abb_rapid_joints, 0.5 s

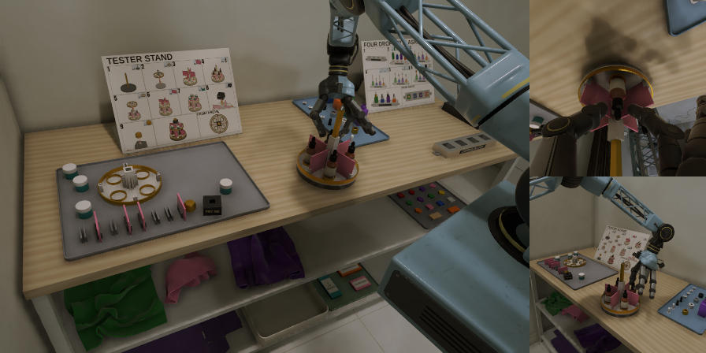R joints -1 65 -43 78 41 80 80, 694 -248 114, -35 25 -90, -64 -76 4, 32, tips 0 -28 175, 30 124 157, 0 27 178, -30 123 158. Torso joints 584. Camera 40 601 684, 60 -53 -60, -60 -79 10
MoveAbsJ [-1.2,65.5,-43.1,78.4,41.2,80.0,80.5], vmax, fine, tool0;
g_MoveTo 31.8;
Set_thumb [0.0,-28.5,175.4];
Set_index [30.3,124.4,156.9];
Set_middle [0.0,26.6,177.9];
Set_ring [-30.3,123.3,157.8];
Set_torso [583.7];

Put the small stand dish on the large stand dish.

MoveAbsJ [-3.5,65.0,-43.3,70.2,40.7,85.0,86.7], vmax, fine, tool0;
g_MoveTo 33.2;
Set_thumb [0.0,-29.4,175.4];
Set_index [30.3,124.4,157.0];
Set_middle [0.0,27.2,177.7];
Set_ring [-30.3,123.9,156.7];
